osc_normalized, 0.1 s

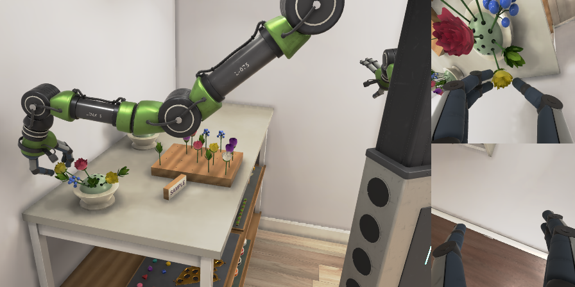R 536 -380 1162, 94 -25 -22, 29 31 90, 126, tips 0 -75 146, 12 74 147, -12 74 147. L 388 798 986, 46 -28 -84, -29 85 -44, 32, tips 0 25 145, 12 -24 146, -12 -24 147. Base. Camera -648 676 1471, 87 -30 -39, -31 -95 3

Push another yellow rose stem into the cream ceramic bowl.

[0.000, 0.000, 0.000, 0.000, 0.000, 0.000, -1.00, 0.000, 0.000, 0.000, 0.000, 0.000, 0.000, 0.000, 0.000, 0.000, 0.000, 0.000, 0.000, 0.000, 0.000, 0.000, 0.28, 0.000, 0.007, 0.000, 0.000, 0.000, 0.000, 0.000, -0.007, 0.000, 0.000, 0.000, 0.000]
